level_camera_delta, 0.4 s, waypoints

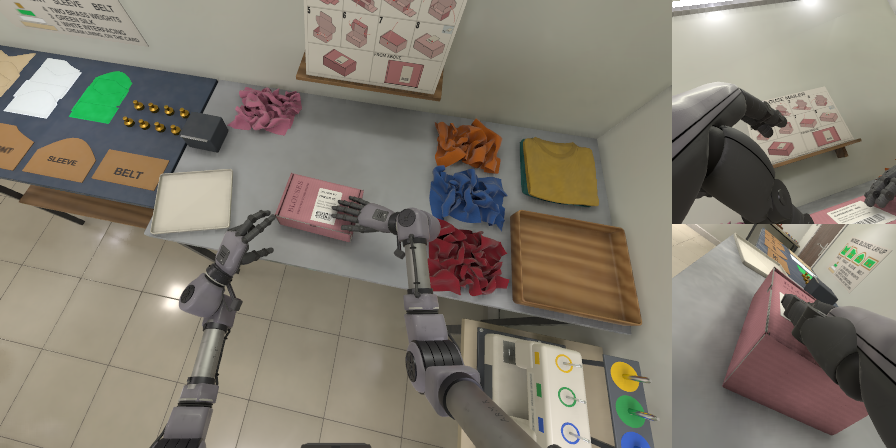R 77 807 300, -26 96 13, -87 -29 40, 28, tips 56 104 74, 30 143 98, 5 152 103, -20 144 98, -44 122 85. L -174 662 228, 66 45 60, -12 85 -51, 96, tips 15 12 123, 26 -106 124, 5 -106 125, -11 -40 66, -27 -38 60. Base. Head 0 69. Camera 1654, 0 93 36, 100 0 0

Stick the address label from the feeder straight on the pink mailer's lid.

R501497500500500500501i500500499m500501498r500500500l500499500 L500500500t500500500i501500500m500500500r500500500l500500500 E499500
